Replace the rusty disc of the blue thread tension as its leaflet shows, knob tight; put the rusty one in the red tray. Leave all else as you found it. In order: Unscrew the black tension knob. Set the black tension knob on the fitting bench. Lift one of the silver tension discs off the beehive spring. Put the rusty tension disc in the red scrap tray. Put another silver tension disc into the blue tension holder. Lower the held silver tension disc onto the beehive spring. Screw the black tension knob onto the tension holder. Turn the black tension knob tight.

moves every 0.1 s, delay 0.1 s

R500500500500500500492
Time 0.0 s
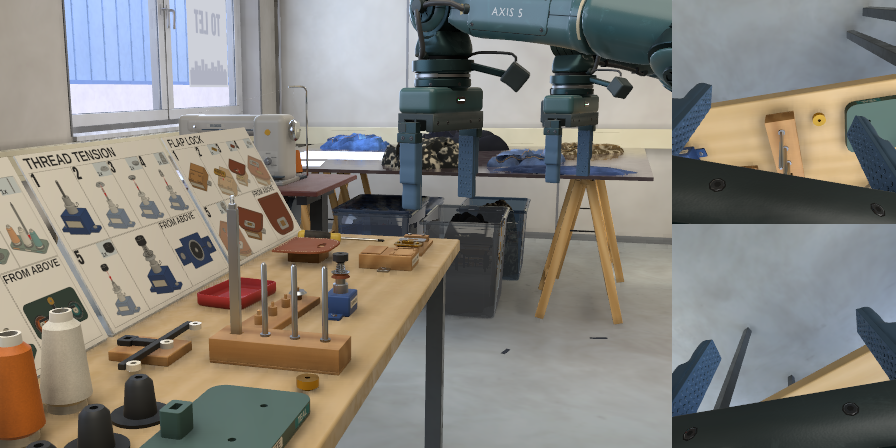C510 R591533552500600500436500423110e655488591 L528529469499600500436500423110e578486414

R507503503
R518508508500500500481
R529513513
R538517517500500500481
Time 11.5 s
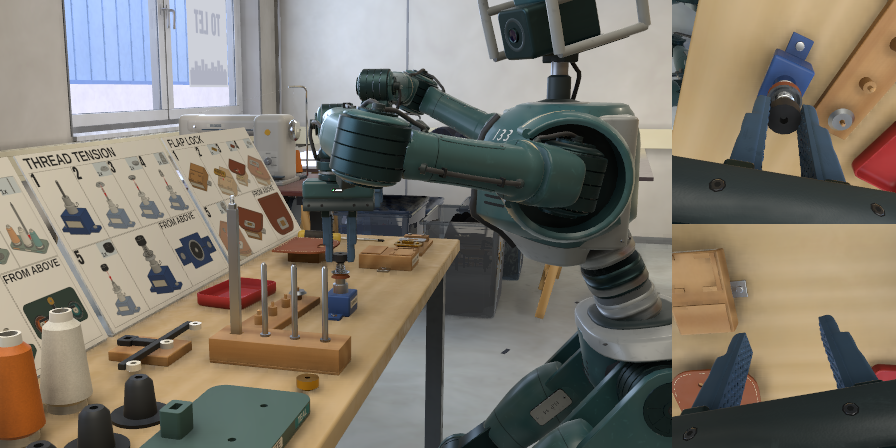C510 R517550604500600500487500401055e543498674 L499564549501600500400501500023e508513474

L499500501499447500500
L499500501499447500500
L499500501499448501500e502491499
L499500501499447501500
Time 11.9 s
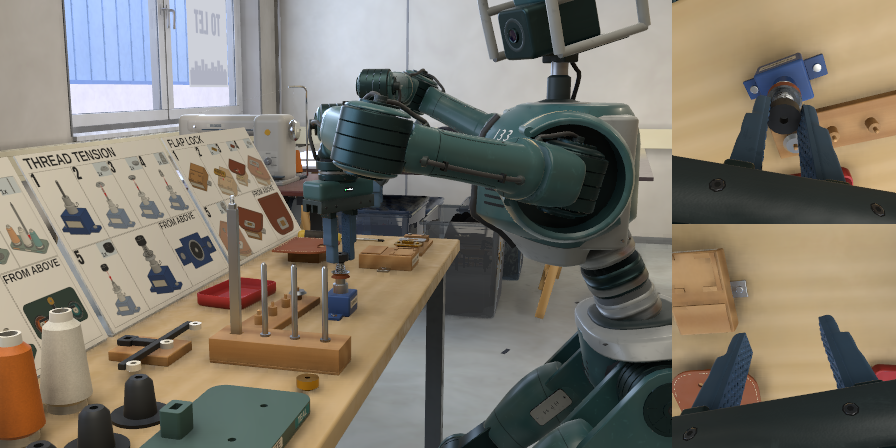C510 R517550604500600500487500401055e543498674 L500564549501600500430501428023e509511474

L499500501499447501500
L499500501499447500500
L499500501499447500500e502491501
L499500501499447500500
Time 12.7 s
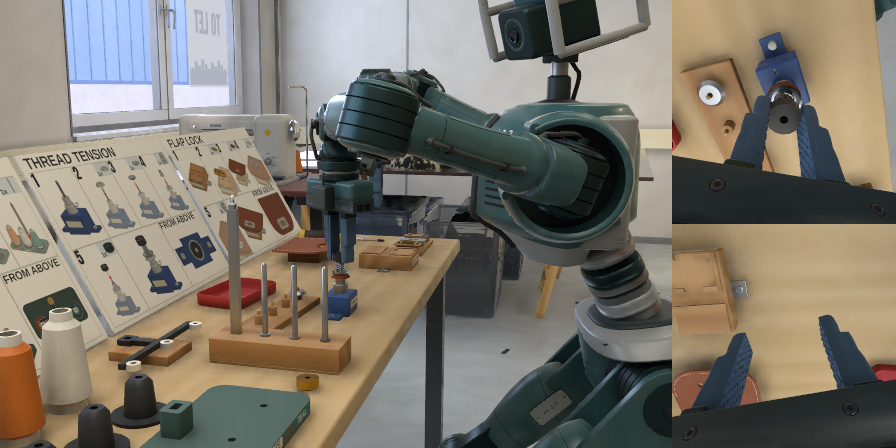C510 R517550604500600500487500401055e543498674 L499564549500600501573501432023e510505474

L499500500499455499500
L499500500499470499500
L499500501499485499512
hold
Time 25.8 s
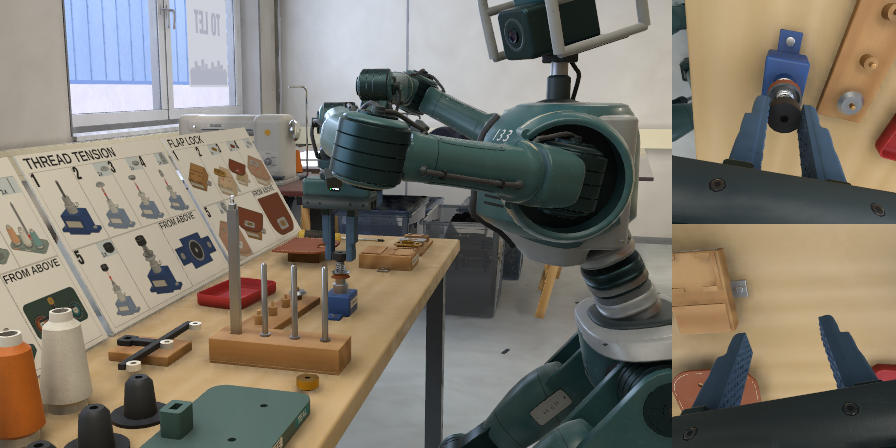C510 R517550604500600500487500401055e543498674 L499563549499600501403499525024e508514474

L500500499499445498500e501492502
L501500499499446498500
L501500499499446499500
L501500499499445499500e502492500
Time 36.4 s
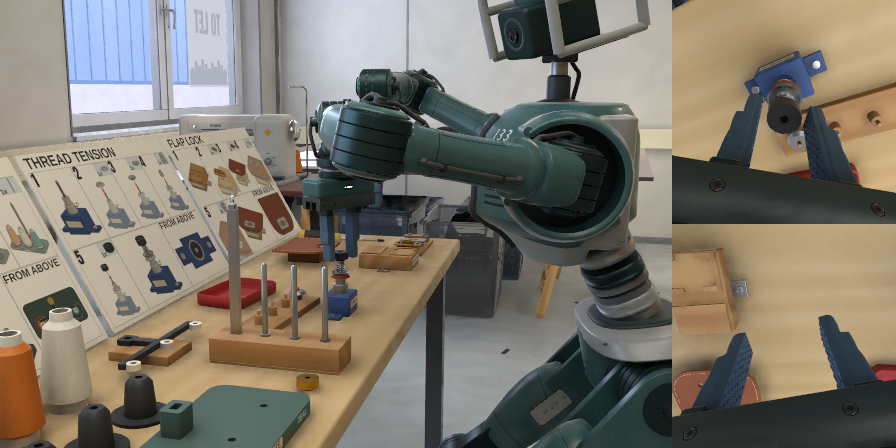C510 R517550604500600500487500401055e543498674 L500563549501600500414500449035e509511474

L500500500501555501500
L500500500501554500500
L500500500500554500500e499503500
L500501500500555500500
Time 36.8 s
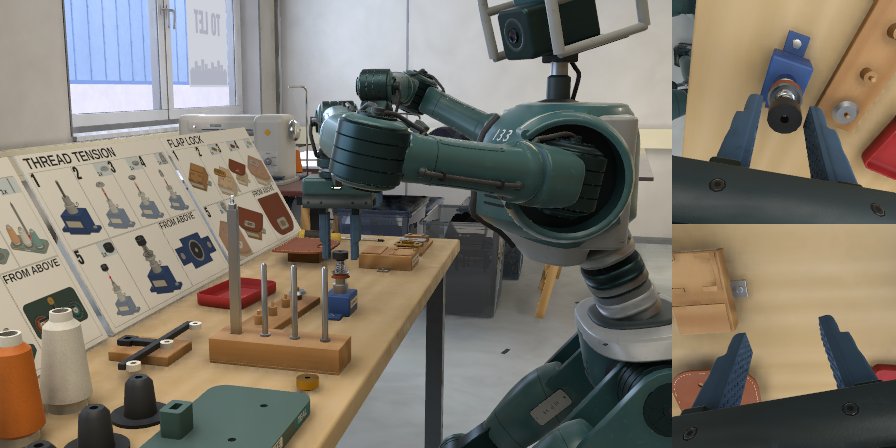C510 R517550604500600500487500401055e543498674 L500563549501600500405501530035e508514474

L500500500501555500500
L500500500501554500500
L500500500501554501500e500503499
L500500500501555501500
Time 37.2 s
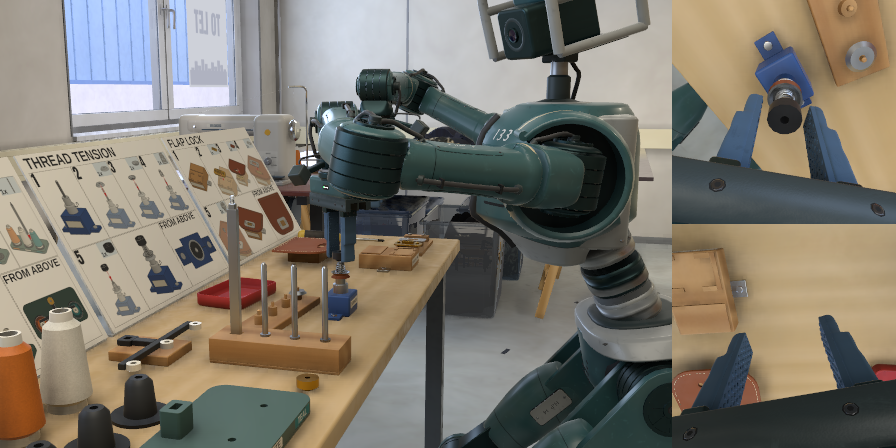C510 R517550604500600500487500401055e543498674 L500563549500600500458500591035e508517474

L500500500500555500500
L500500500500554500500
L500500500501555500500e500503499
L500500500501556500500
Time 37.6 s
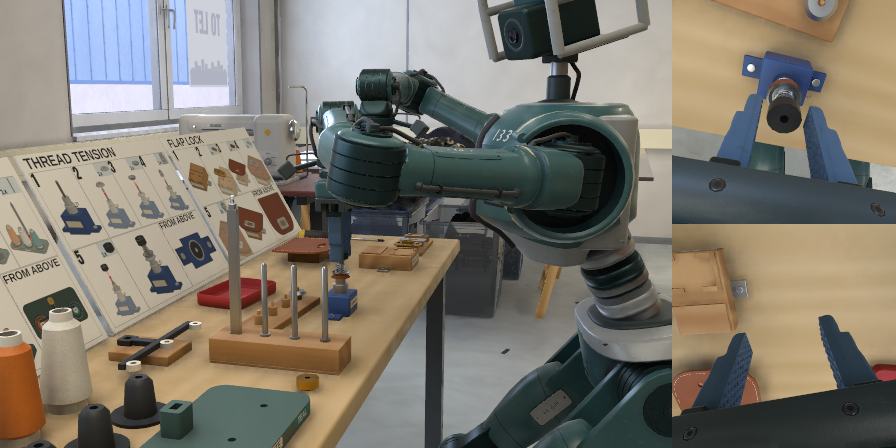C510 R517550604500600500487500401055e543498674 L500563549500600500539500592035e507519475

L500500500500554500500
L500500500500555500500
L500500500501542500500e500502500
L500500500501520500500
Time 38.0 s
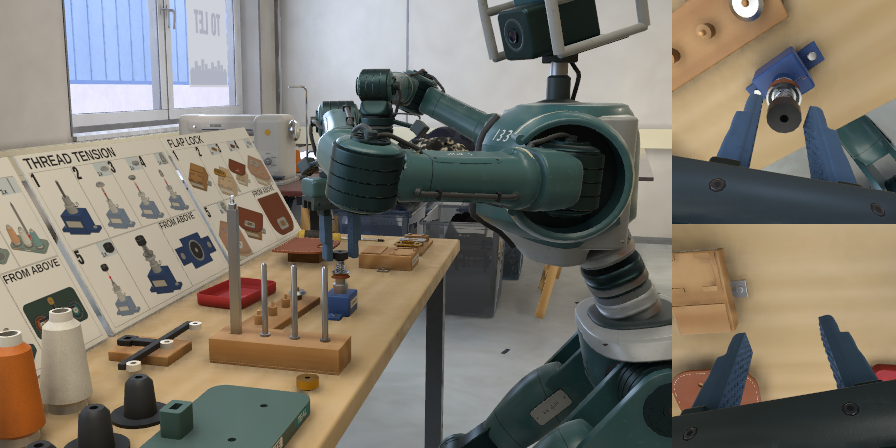C510 R517550604500600500487500401055e543498674 L500563549500600500594500535035e507521475

L500500500
hold
hold
L500500500500500500465
hold
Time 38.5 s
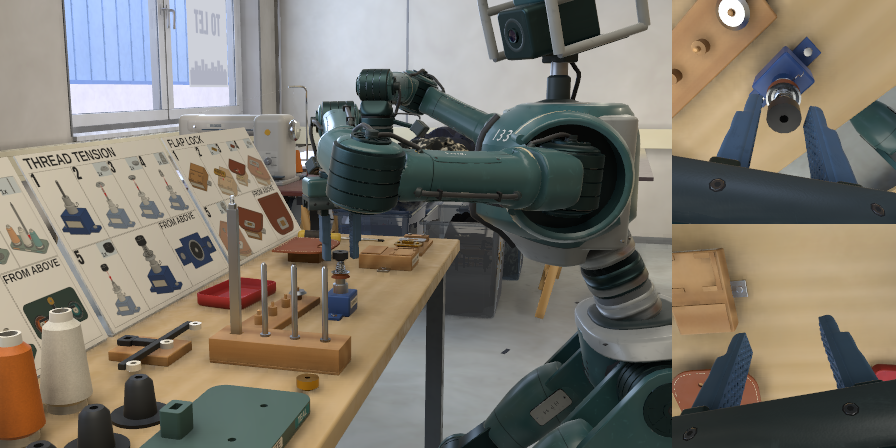C510 R517550604500600500487500401055e543498674 L500563549500600500597500526035e507521475

hold
hold
L500500500500487500500
L500500500499465500500
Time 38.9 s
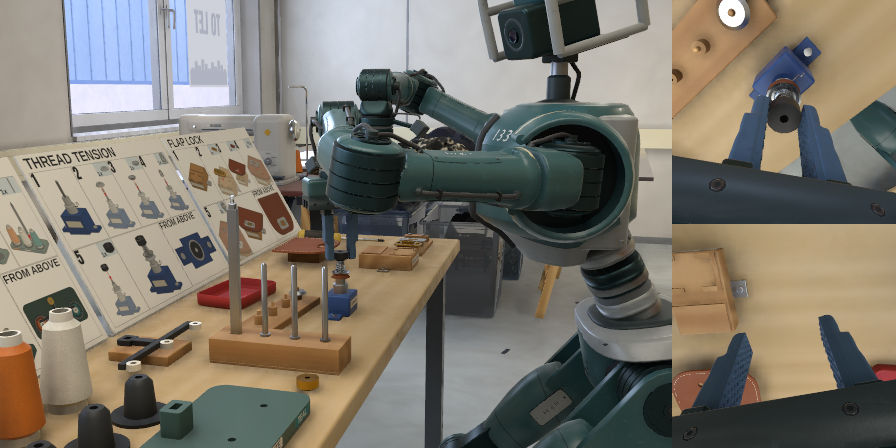C510 R517550604500600500487500401055e543498674 L500563549500600500596500528025e507521475

L500500500499451500500
L500500500499447500500e501494498
L500500500499446500500
L500500500499445500500
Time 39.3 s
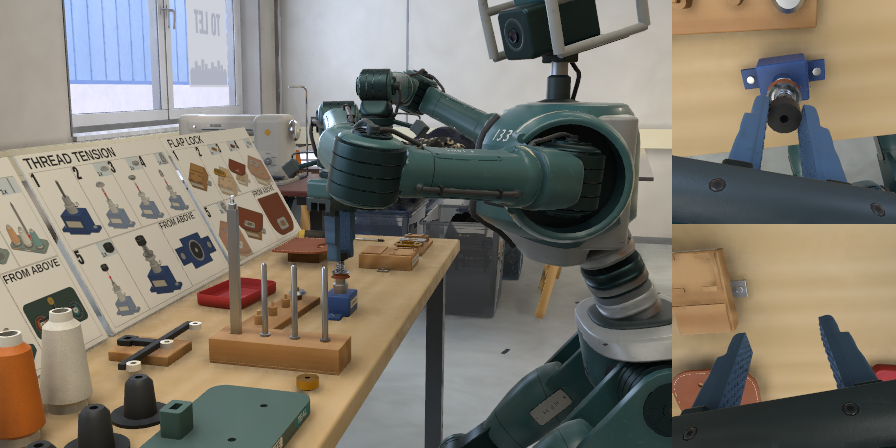C510 R517550604500600500487500401055e543498674 L500563549500600501552499585025e507519475

L500500500499445499500e501493500
L500500500499445499500
L500500500499446499500
L500500500499446499500
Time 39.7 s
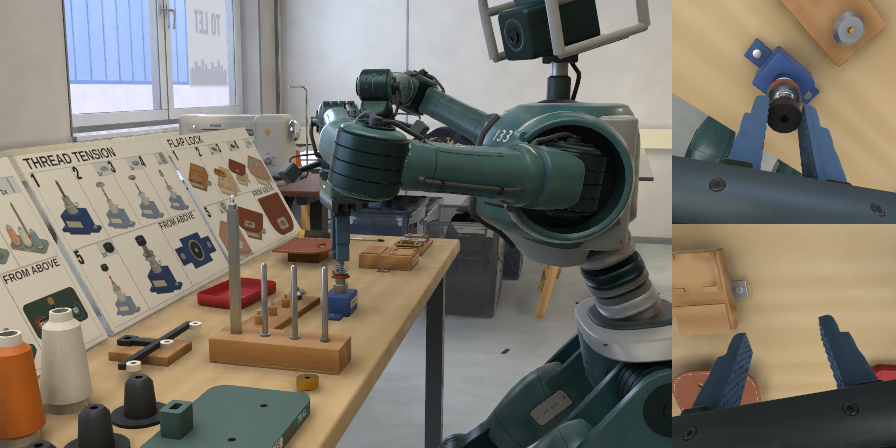C510 R517550604500600500487500401055e543498674 L500563549500600501472499596025e508517474

L500500500498444499500e500494501
L500500500498445499500
L500500499499445499500e501493501
L500500499499446499500
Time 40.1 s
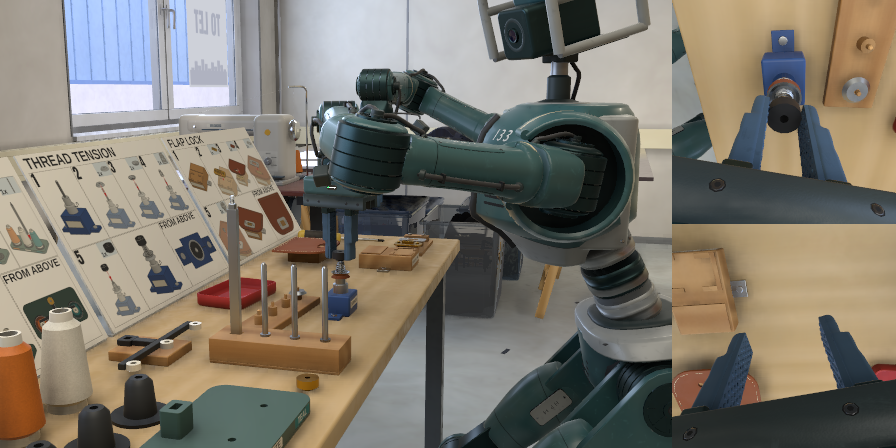C510 R517550604500600500487500401055e543498674 L500563549499600501410499544025e508515474

L500500499499446499500
L500500500499445499500e501492501
L501500500499444498500
L501500500499445498500
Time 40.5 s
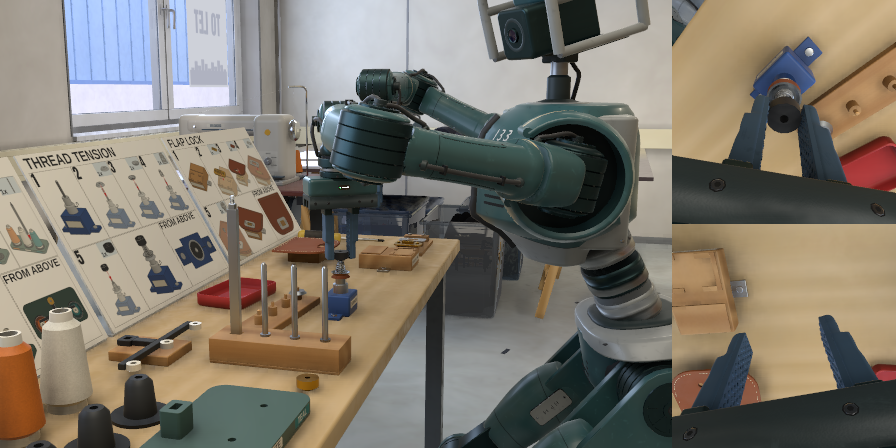C510 R517550604500600500487500401055e543498674 L499563549499600500407499463025e509512474

L501500500499446499500e501493501
L501500500500445499500
L501500500500445499500
L501500500499445499500e502491501
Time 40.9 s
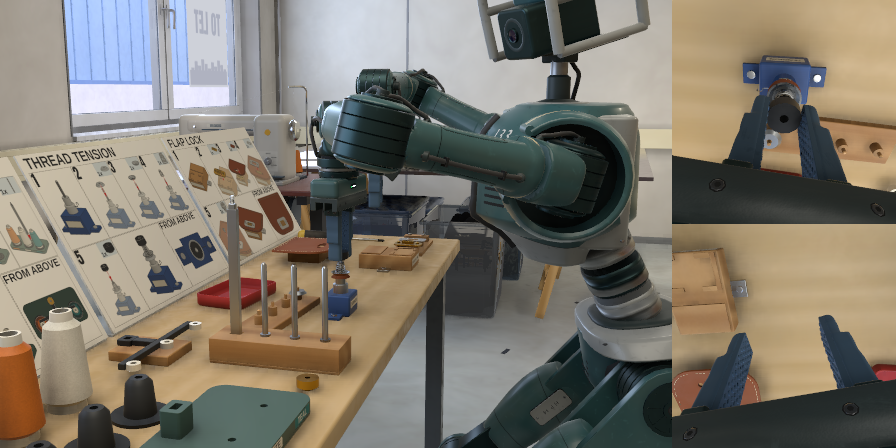C510 R517550604500600500487500401055e543498674 L499563549499600500465500406025e509509474

L501500500500446499500
L501500500500445500500
L501500500499446500500e502491501
L501500500499446499500
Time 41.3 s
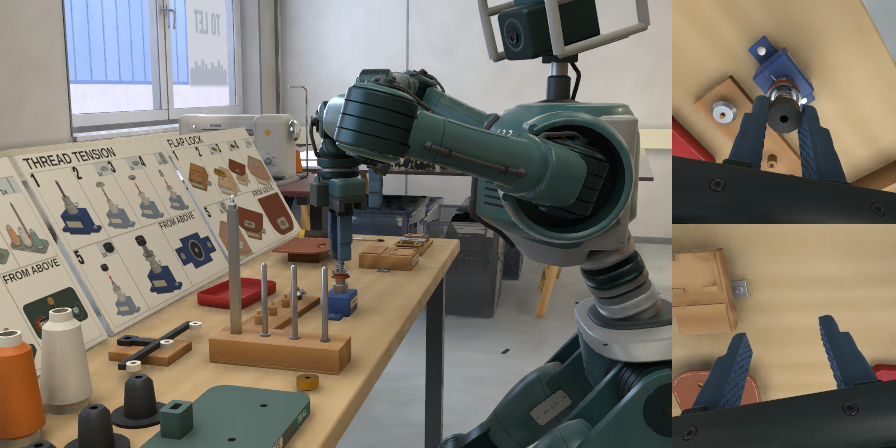C510 R517550604500600500487500401055e543498674 L499563549500600500545500411025e510506474

L501500500500445500500
L500500500500445500500e503491501
L500500500499458500500
L500498500499479500500
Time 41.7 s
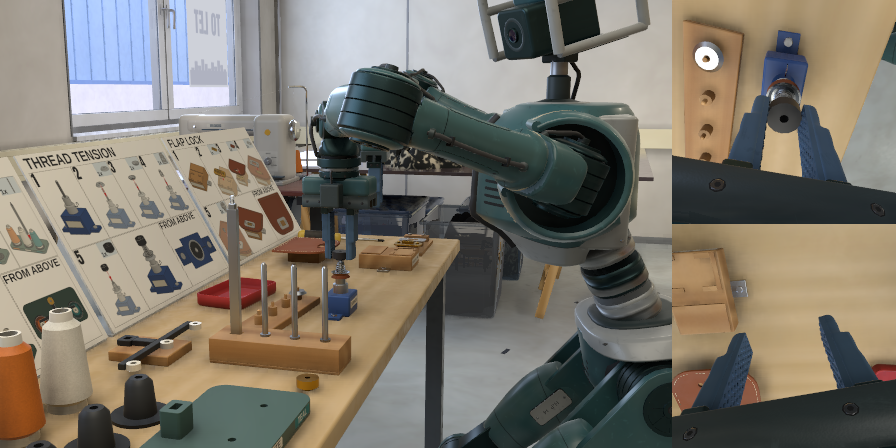C510 R517550604500600500487500401055e543498674 L499563549500600500596500472025e511502475

hold
hold
hold
L500491499
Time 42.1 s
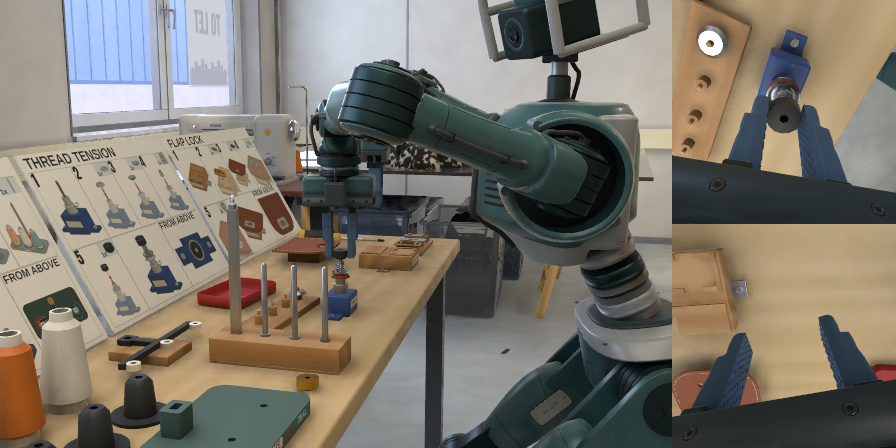C510 R517550604500600500487500401055e543498674 L500562549500600500598500481025e511501475

L500484497501501500500
L499486488501505500500
L498492478500509500500
L497498466500513500500
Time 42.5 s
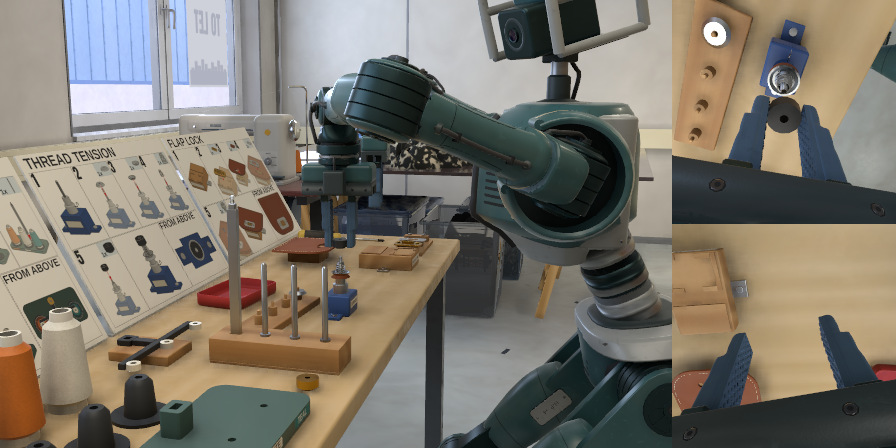C510 R517550604500600500487500401055e543498674 L499557545500600501597500476025e513500472

L497502460500516500500
L497508462500516500500
L498515469499515500500e516512477
L499524478499509500500e511512484
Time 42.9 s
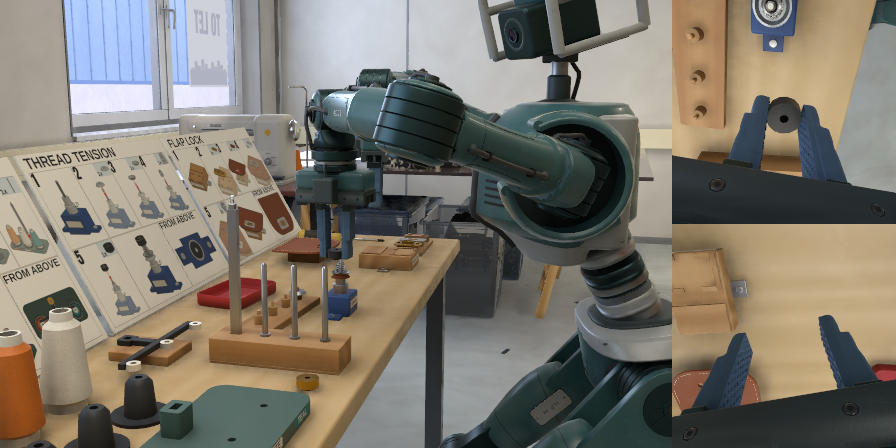C510 R517550604500600500487500401055e543498674 L498559529500600501589500455025e521505459

L499531486e506514489
L499536492e501516494
L499536497500500500500e498514498
L500531500
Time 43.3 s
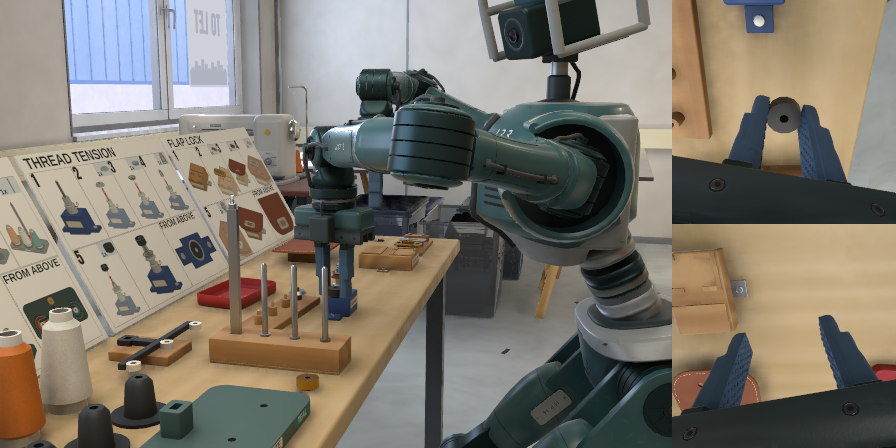C510 R517550604500600500487500401055e543498674 L497573523500600500587500450025e524511453

L501525501
L501519500
L500513500
L500507500
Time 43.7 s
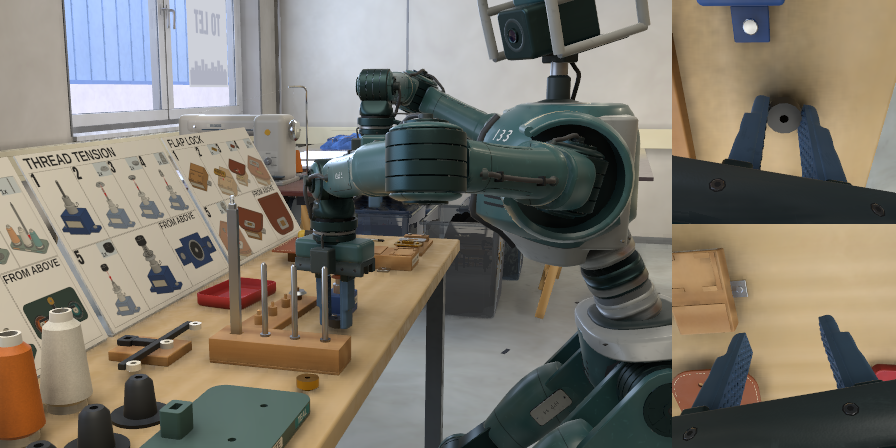C510 R517550604500600500487500401055e543498674 L497584524500600500586500450025e522516454

hold
hold
L500500500500500500511
hold
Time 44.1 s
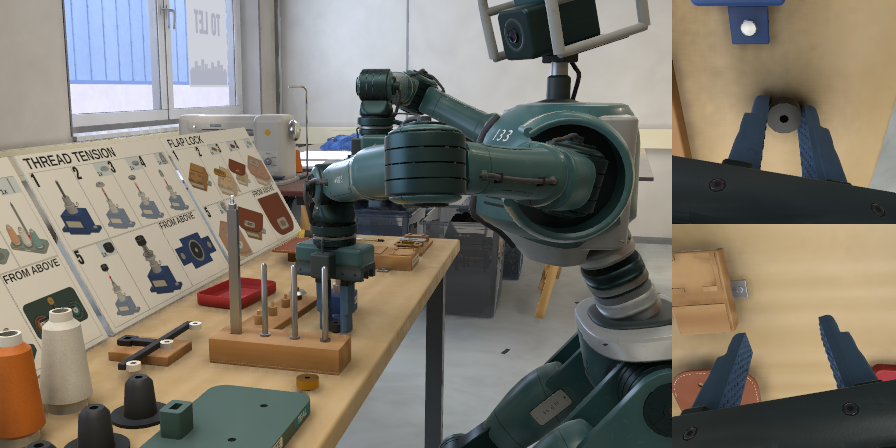C510 R517550604500600500487500401055e543498674 L497585524500600500586500450025e522516454

hold
hold
L500498500500500500508
L500488500
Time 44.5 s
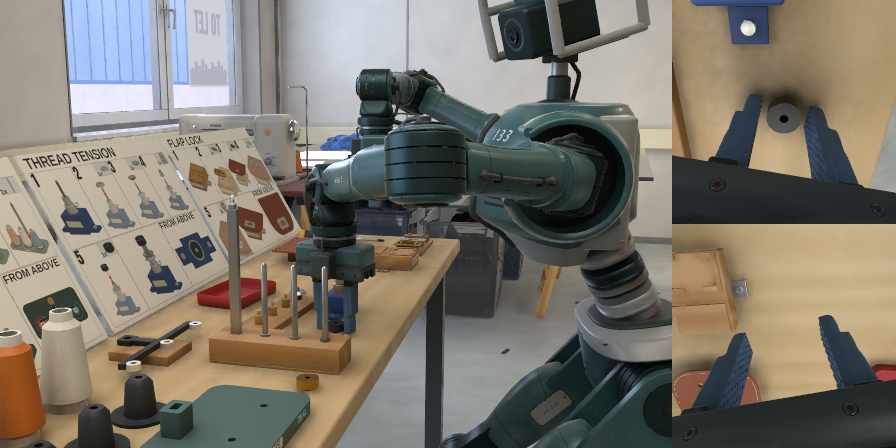C510 R517550604500600500487500401055e543498674 L497585524500600500586500450040e522516454

L499476500
L500464501
L500455504e502481503
L501456516e495477511
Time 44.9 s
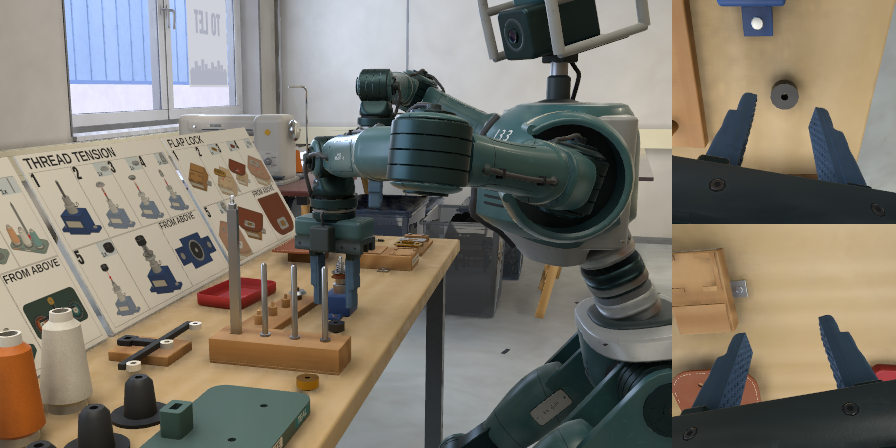C510 R517550604500600500487500401055e543498674 L497572524500600500587500450044e523513453

L502463529e486477523
L503478540e479481532
L503492546e475487539
L503505541e478494535
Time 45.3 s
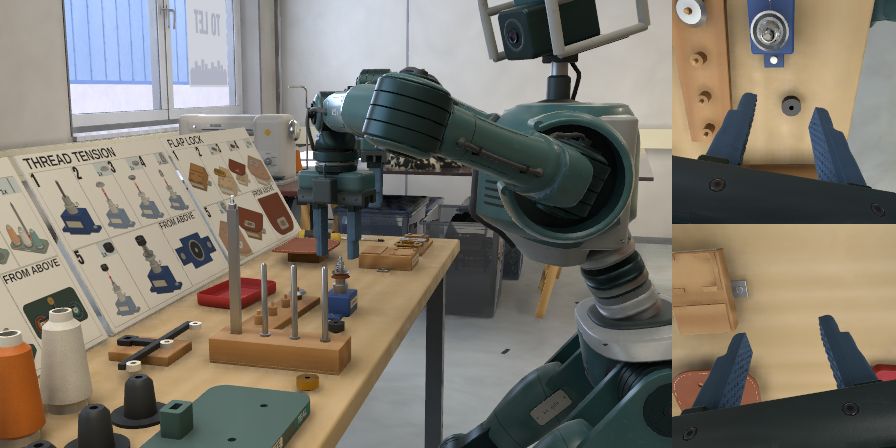C510 R517550604500600500487500401055e543498674 L499559538500600500586500450044e518504463

L503513531e484500527
L501518516e490506514
L500521505e495508504
L500518500
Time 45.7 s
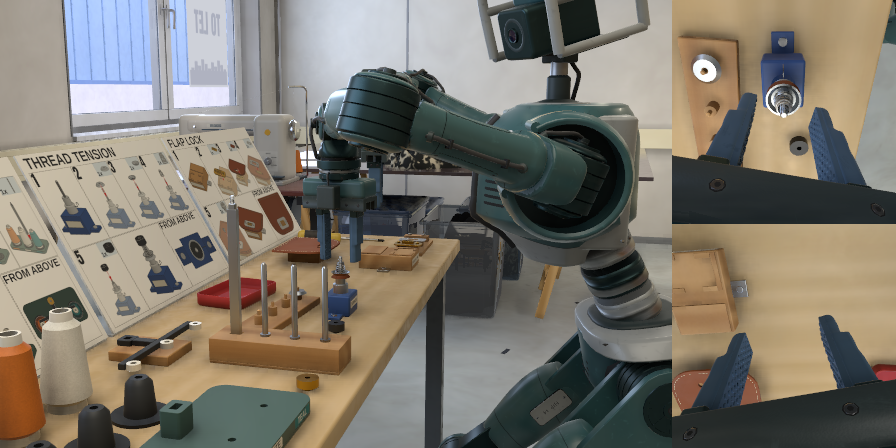C510 R517550604500600500487500401055e543498674 L499565549500600500587500450044e511503475

L500512500
L500506500
hold
hold
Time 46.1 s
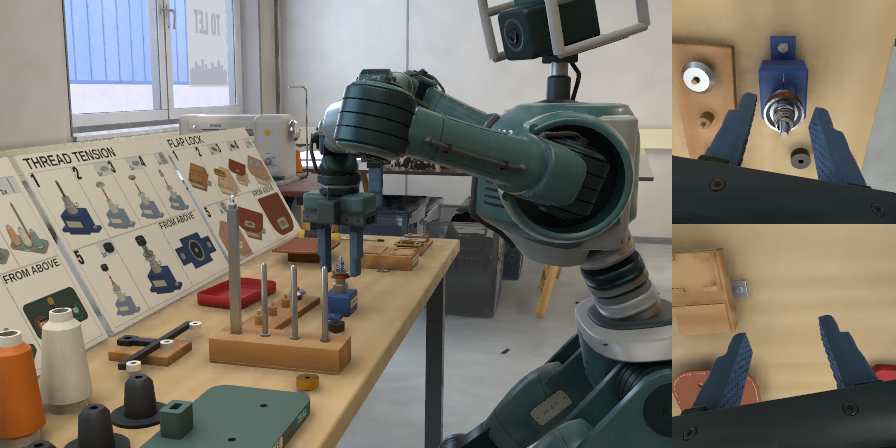C510 R517550604500600500487500401055e543498674 L499569549500600500586500450044e510505475

L500500500500500500460
L500500500500500500460
L500500500500500500460
L500500500500500500467
hold
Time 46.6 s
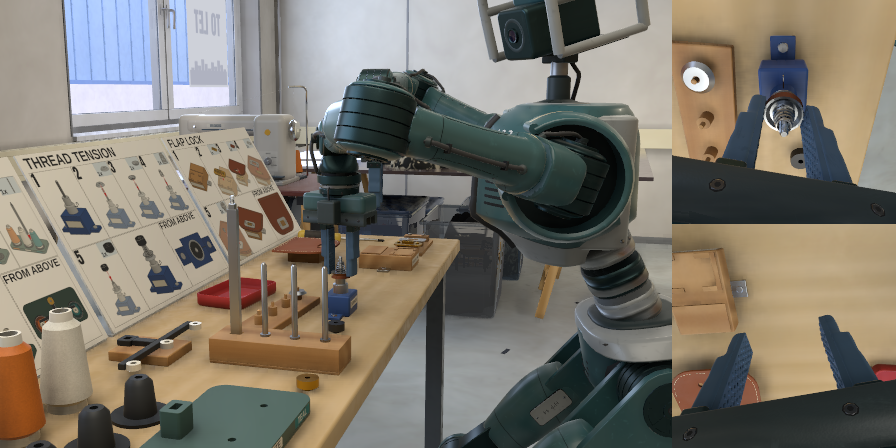C510 R517550604500600500487500401055e543498674 L499569549500600500586500450029e510505475

hold
L500499500
L500493500
L500488500
L500491500
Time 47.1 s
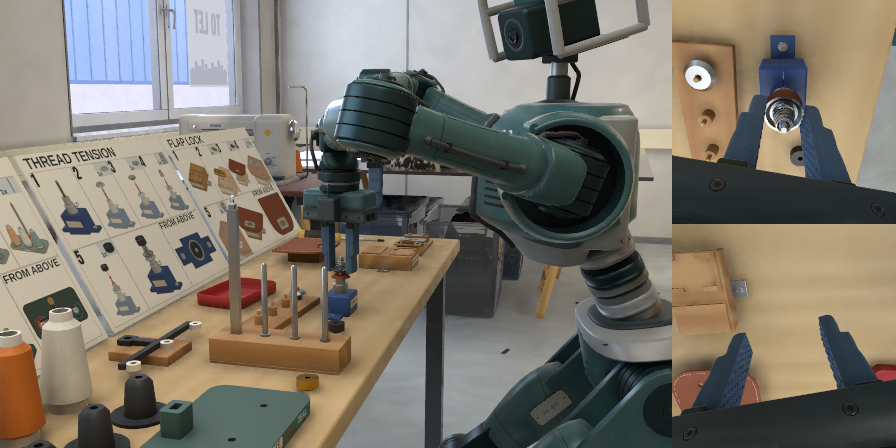C510 R517550604500600500487500401055e543498674 L500567549500600500586500450029e510505475

hold
hold
hold
L500491500
R500500498 L500481499
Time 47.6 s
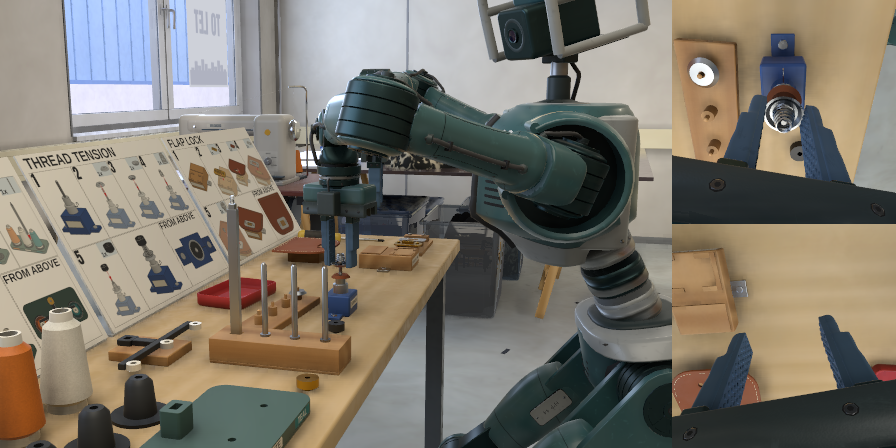C510 R517550604500600500487500401055e543498674 L500566549500600500586500450029e510504475

R497501490 L498479493
R493502479500500500497 L496481486
R489503468 L492483475
R487503461 L490484464
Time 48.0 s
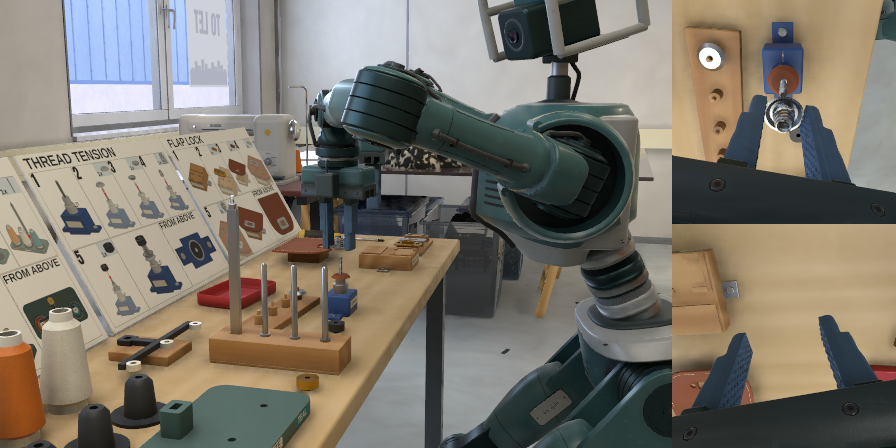C510 R516551599500600500487500401052e539498670 L499557546500600500587500450029e513501472

R487504457e477494461 L489483459e521501470
R487504456500500500497e479494459 L488483458e522501473
R486504455e481497457 L487483457e522503474
R485505456e483501458 L488484457
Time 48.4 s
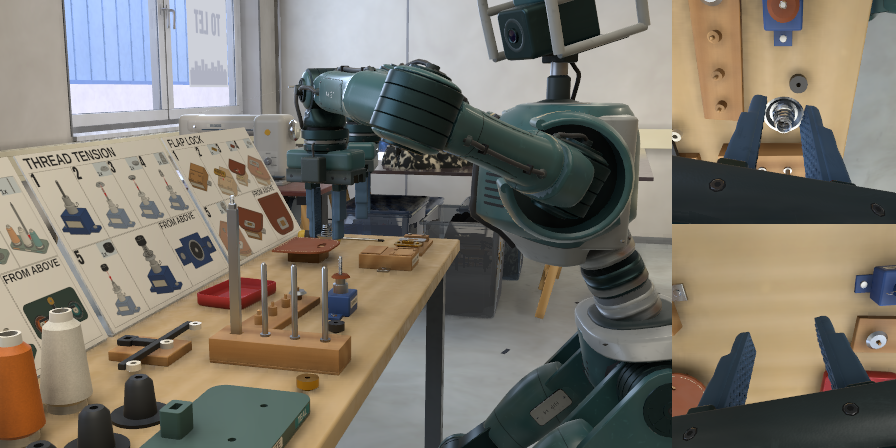C510 R510552581501600501487501401049e528495653 L493550529500600501587500450029e522502459

R486505457e486502458 L488483458
R486504457499500501497 L488483459
R487504458 L488484460
R488504461 L489485462
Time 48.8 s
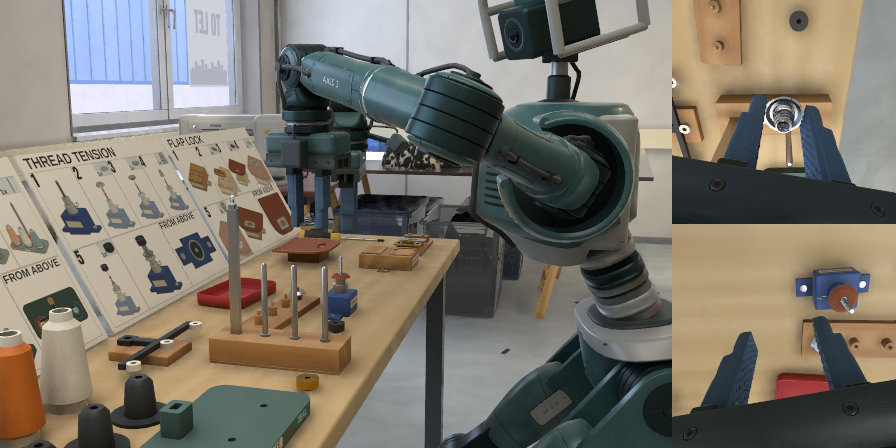C510 R503554562501600501487501401046e521496634 L488542510500600500587500450029e530504450

R491507473 L492488470
R495510485 L494492479
R497507495 L497496490
hold
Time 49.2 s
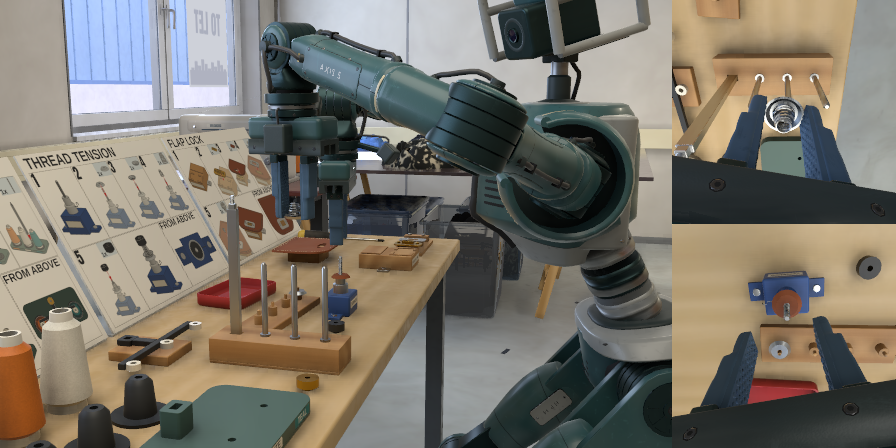C510 R499558549500600501487501401046e519499621 L484537497500600500587500450029e534506446

hold
hold
R502511500
R504522499
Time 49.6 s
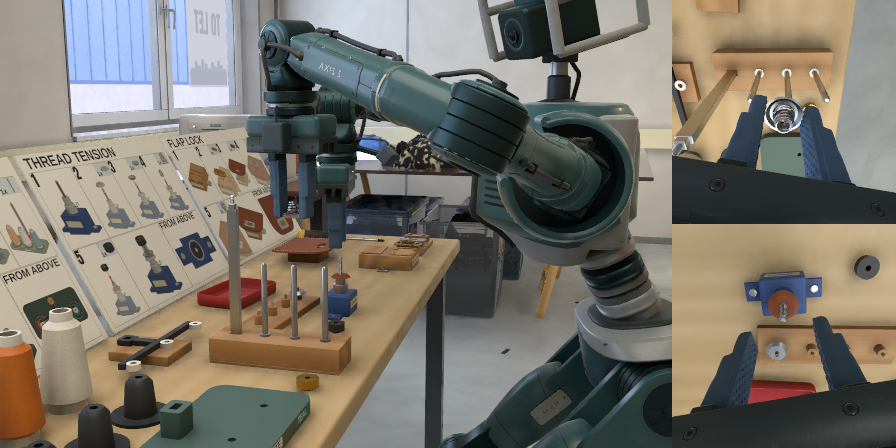C510 R499558549500600500487500401046e519499621 L484537496500600500587500450029e535506446

R503527499
R502526500
R501521500
R500514500
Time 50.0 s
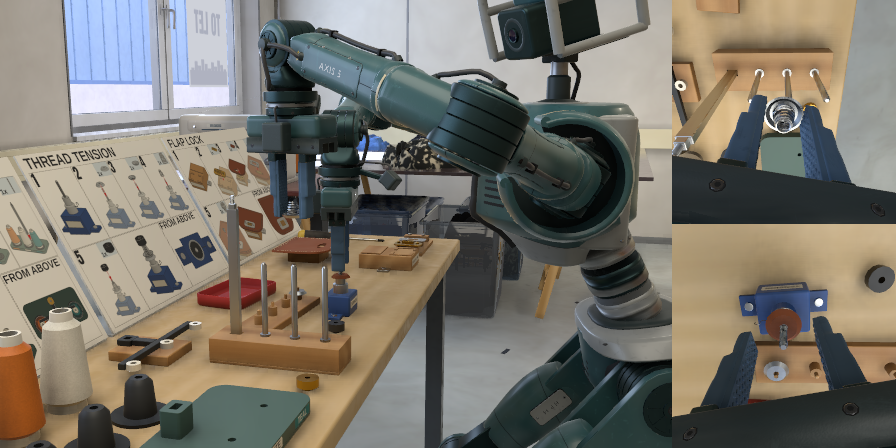C510 R500569549500600500487500401046e517504621 L484537496500600500587500450029e535506446

R500507500
hold
hold
hold
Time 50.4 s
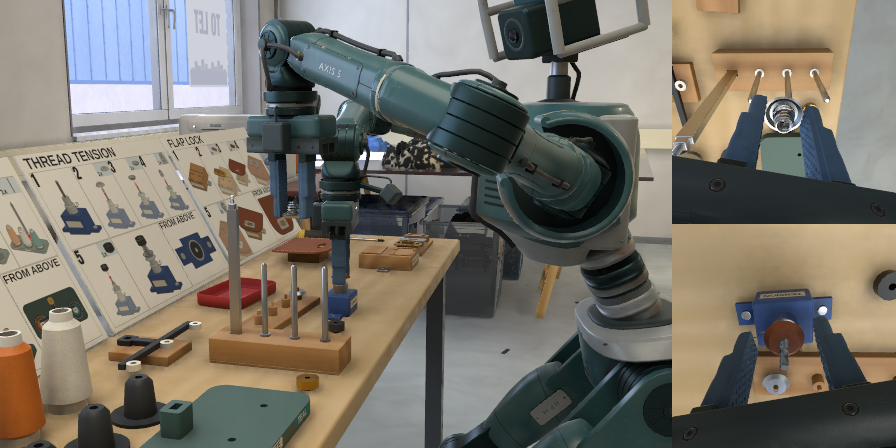C510 R500573549500600500487500401046e517506621 L484537496500600500587500450029e535506446

R500500500500500500460
R500500500500500500460
R500500500500500500460
R500500500500500500465
hold
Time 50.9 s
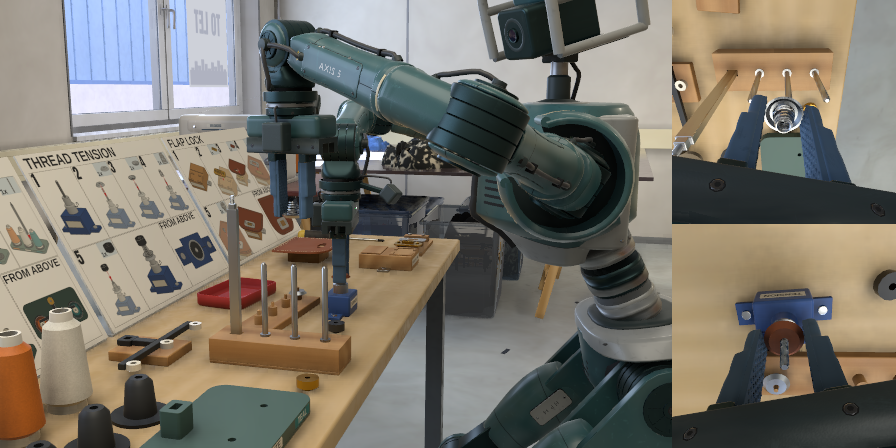C510 R500573549500600500487500401030e517506621 L484537496500600500587500450029e535506446

hold
R500494500
R500484500e503489499
R499477500 L500499500
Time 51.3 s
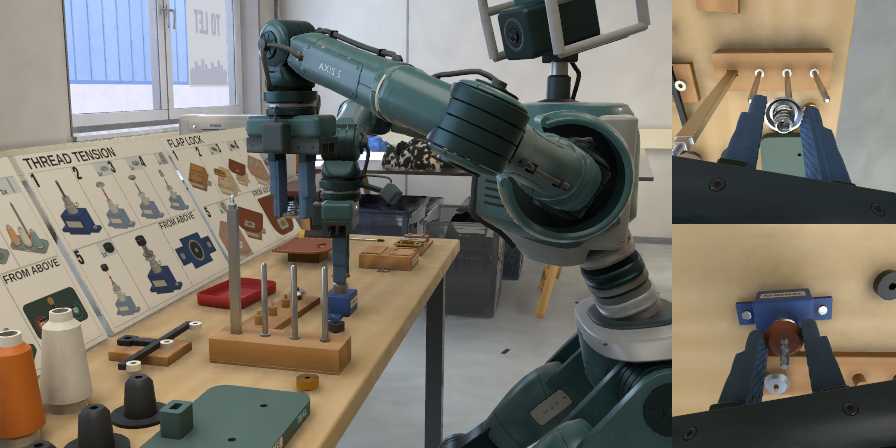C510 R500572549500600500487500401029e517506621 L484537496500600500587500450029e535506446

R498474501
R489480505
R476492511
R464501515
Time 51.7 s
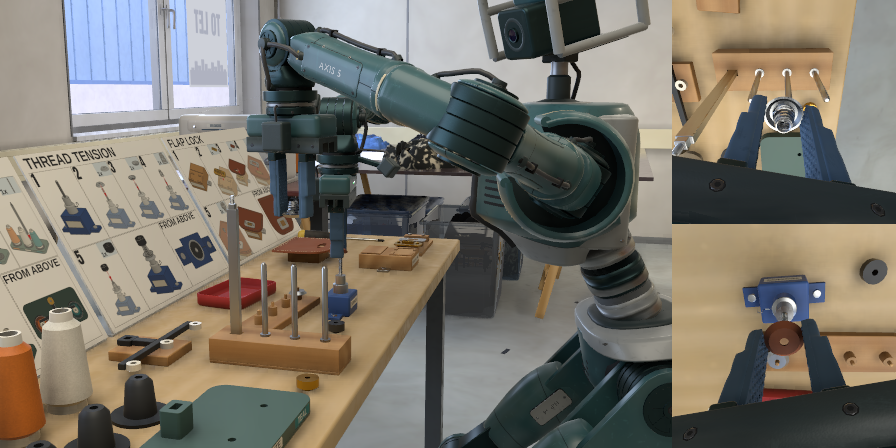C510 R498562550500600500487500401029e519501622 L484537496500600500587500450029e534506446

R458504517
R456505519
R457506519
R456506518
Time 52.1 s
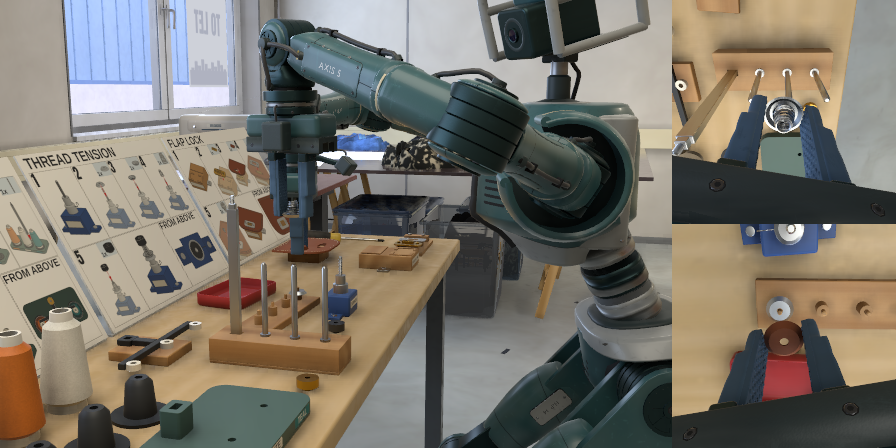C510 R481563557501600500487500401029e517505623 L484537496500600500587500450029e534506446

R456506518
R458506518
R461507517
R471511512
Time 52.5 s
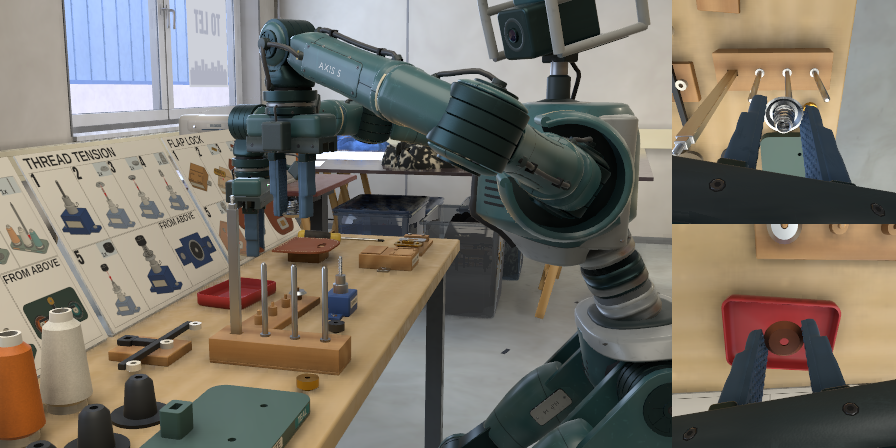C510 R462565566501600500487500401029e516511618 L484537496500600500587500450029e534506446

R485516506
R495514501
hold
R500501500
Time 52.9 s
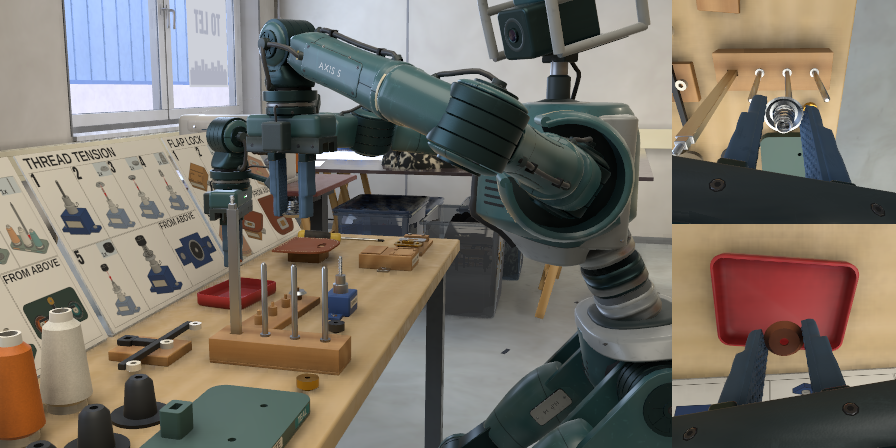C510 R454571569500600500487500401029e515516613 L484537496500600500587500450029e534506446

R500500500
hold
R502505499
R504515499
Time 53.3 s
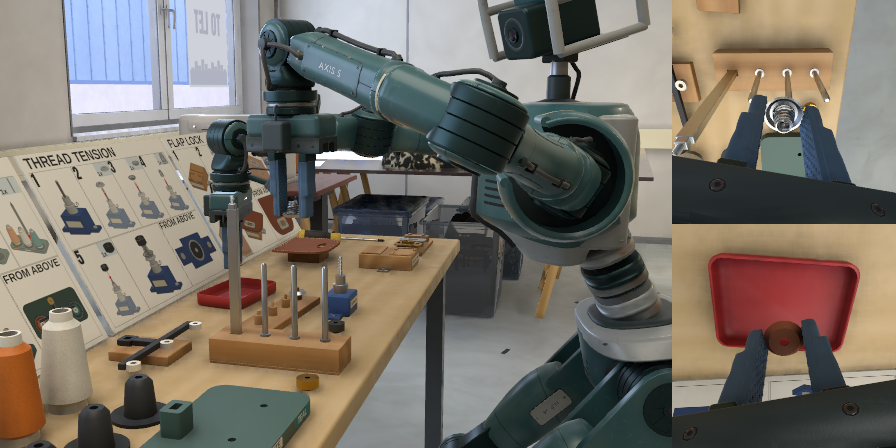C510 R454572569500600500487500401029e515516613 L484537496500600500587500450029e534506446

R504523500
R504525500
R502522500
R500516500
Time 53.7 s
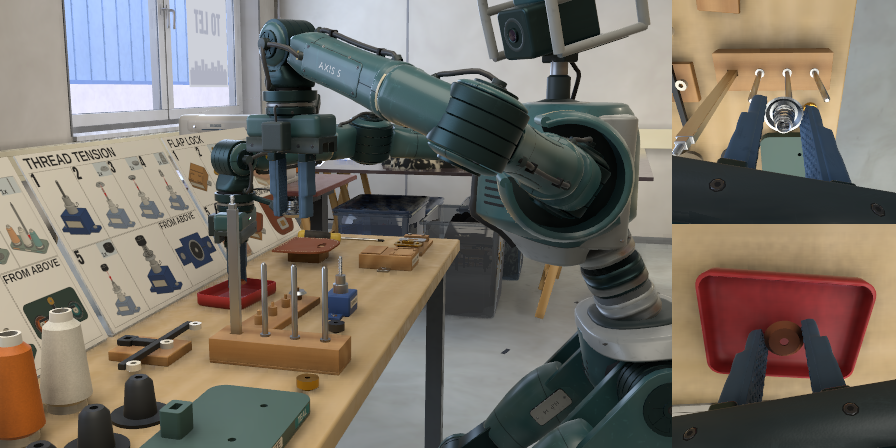C510 R456581569500600500487500401029e515520616 L484537496500600500587500450029e534506446

R500510500
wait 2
R500500500
hold
R500500500500500500510
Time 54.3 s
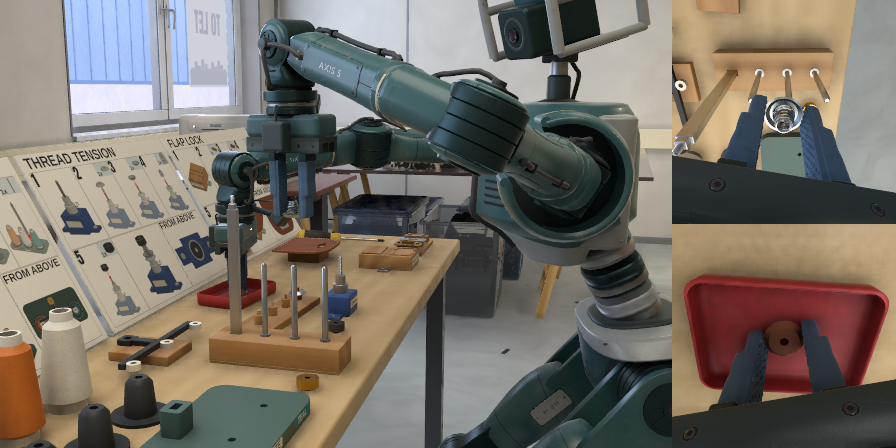C510 R456585569500600500487500401029e514522616 L484537496500600500587500450029e534506446

R500500500500500500508
hold
hold
R500494500
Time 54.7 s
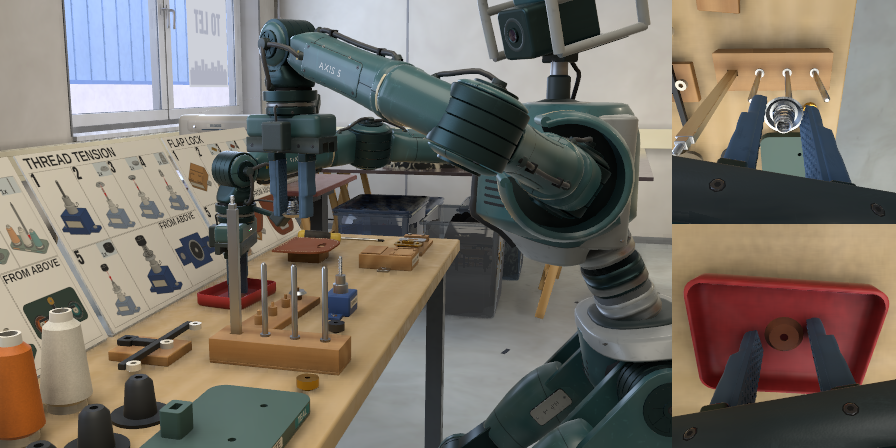C510 R456585569500600500487500401037e514522616 L484537496500600500587500450029e534506446

R500483500
R505473498500500500503
R514469494
R525471490500500500504e503475513
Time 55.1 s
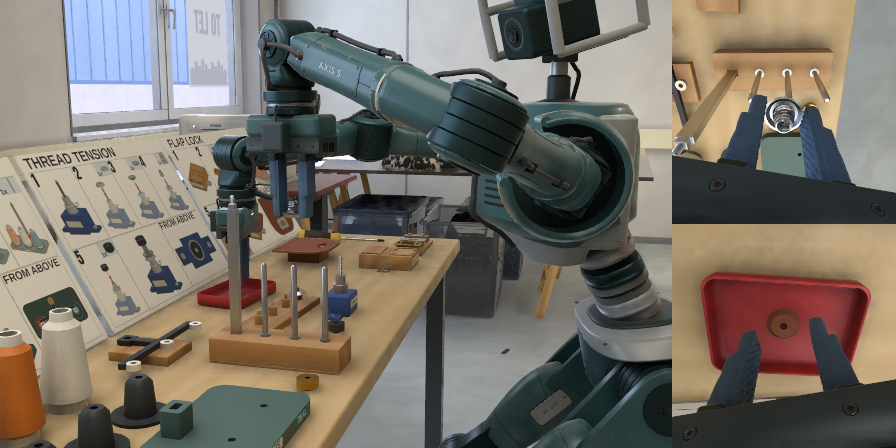C510 R458576568500600500487500401040e515518617 L484537496500600500587500450029e534506446

R537476486
R543481483500500499503 L500500500
R543484483
R534493487
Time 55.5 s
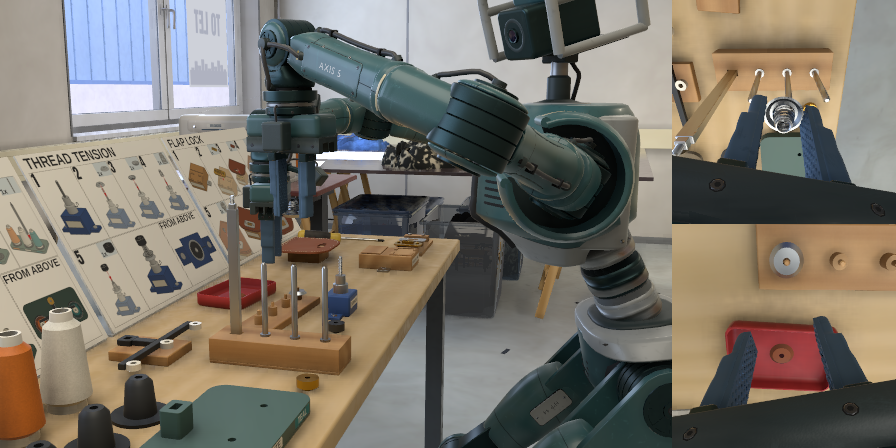C510 R474566562500600500487500401047e516508623 L484537496500600500587500450029e534506446

R520506492
R508512497
hold
hold
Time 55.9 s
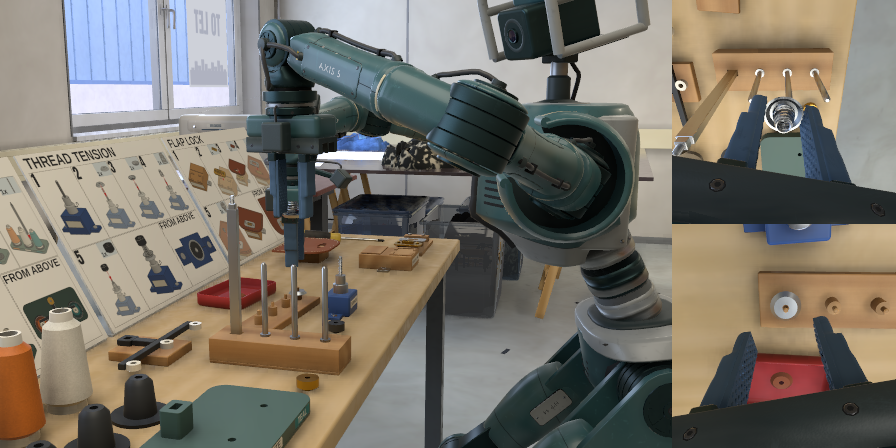C510 R481568559500600500487500401047e517507625 L484537496500600500587500450029e534506446

R500500500
hold
R501506499
R502515498
R502523498
